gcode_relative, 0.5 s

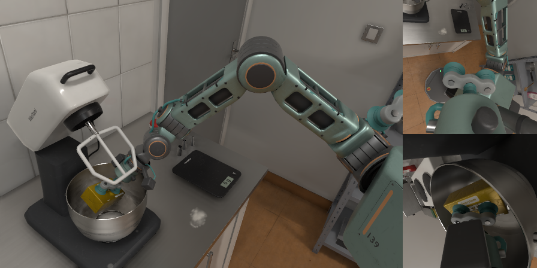R 701 -359 163, 70 15 -70, -57 -46 -68, 0. L 314 -28 615, -6 -68 -73, -89 -29 35, 40. Camera 645 247 785, -24 -78 -57, -97 21 12

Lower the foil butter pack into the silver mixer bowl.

T1 G91 G1 X8.6 Y2.3 Z-32.3 A-1.4 B4.3 C-1.2 S0.0
